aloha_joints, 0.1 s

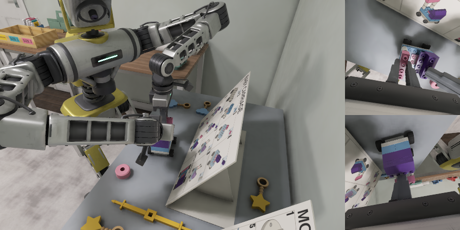R joints 100 31 -113 99 -30 55 94, 352 12 115, -44 63 -64, -82 -57 0, 0. L joints 114 27 -110 125 -77 72 -53, 314 67 109, 0 1 -100, 58 -82 -1, 15. Torso joints 308. Base. Camera 744 -332 574, -55 57 -61, 72 70 0
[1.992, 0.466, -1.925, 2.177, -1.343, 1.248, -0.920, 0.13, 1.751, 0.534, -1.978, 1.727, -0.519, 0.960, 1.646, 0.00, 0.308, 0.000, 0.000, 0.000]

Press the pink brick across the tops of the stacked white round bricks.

[1.987, 0.465, -1.930, 2.177, -1.350, 1.244, -0.918, 0.00, 1.747, 0.534, -1.980, 1.725, -0.522, 0.958, 1.642, 0.00, 0.308, 0.000, 0.000, 0.000]
